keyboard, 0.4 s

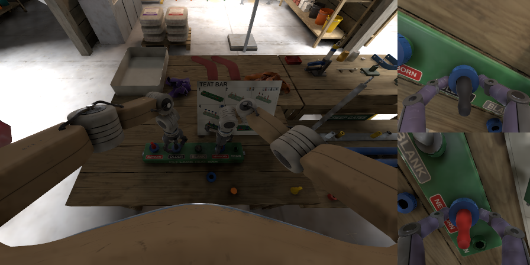R 107 662 337, -1 100 0, 42 1 91, 39, tips 0 -28 145, 0 28 146. L -112 662 336, 0 100 0, 87 0 49, 40, tips 0 28 145, 0 -28 146. Base. Head 0 57. Camera 737, 0 84 54, 100 0 0

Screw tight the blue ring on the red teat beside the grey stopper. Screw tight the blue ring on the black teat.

R> e45 x15 L> d1 f1 e45 x15
